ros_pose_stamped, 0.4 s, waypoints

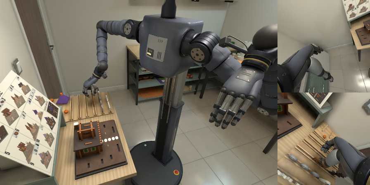R 329 -380 117, 0 0 -100, 97 -26 0, 22, tips 15 28 124, 23 65 126, 6 65 125, -10 41 66, -21 39 59. L 288 426 448, 0 0 -100, -100 0 0, 96, tips 15 12 123, 21 -106 124, 4 -106 125, -13 -107 122, -28 -104 102. Base. Camera 720 514 731, -58 -61 -54, -73 68 3
right_pose: {position: {x: 0.3294, y: -0.3803, z: 0.1168}, orientation: {x: 0.793, y: 0.609, z: 0.002, w: 0.001}}
right_gripper: {position: 0.0222}
right_thumb: {thumb_x: 0.0147, thumb_y: 0.0283, thumb_z: 0.1244}
right_index: {index_x: 0.0235, index_y: 0.0654, index_z: 0.1256}
right_middle: {middle_x: 0.0061, middle_y: 0.0655, middle_z: 0.1250}
right_ring: {ring_x: -0.0095, ring_y: 0.0407, ring_z: 0.0661}
right_little: {little_x: -0.0210, little_y: 0.0394, little_z: 0.0594}
left_pose: {position: {x: 0.2877, y: 0.4263, z: 0.4476}, orientation: {x: 0.707, y: -0.707, z: 0.000, w: 0.001}}
left_gripper: {position: 0.0960}
left_thumb: {thumb_x: 0.0150, thumb_y: 0.0120, thumb_z: 0.1231}
left_index: {index_x: 0.0211, index_y: -0.1057, index_z: 0.1242}
left_middle: {middle_x: 0.0040, middle_y: -0.1062, middle_z: 0.1253}
left_ring: {ring_x: -0.0126, ring_y: -0.1069, ring_z: 0.1215}
left_little: {little_x: -0.0282, little_y: -0.1044, little_z: 0.1022}
base: {forward: 0.0000, left: 0.0000, turn_left: 0.000}

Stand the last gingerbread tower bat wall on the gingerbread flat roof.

right_pose: {position: {x: 0.3079, y: -0.4147, z: 0.0904}, orientation: {x: 0.837, y: 0.548, z: -0.001, w: 0.000}}
right_thumb: {thumb_x: 0.0148, thumb_y: 0.0282, thumb_z: 0.1244}
right_middle: {middle_x: 0.0061, middle_y: 0.0656, middle_z: 0.1250}
right_ring: {ring_x: -0.0095, ring_y: 0.0407, ring_z: 0.0663}
right_little: {little_x: -0.0215, little_y: 0.0393, little_z: 0.0590}
left_pose: {position: {x: 0.2879, y: 0.4260, z: 0.4476}, orientation: {x: 0.707, y: -0.707, z: 0.000, w: 0.000}}
base: {forward: 0.0000, left: -0.0001, turn_left: 0.000}
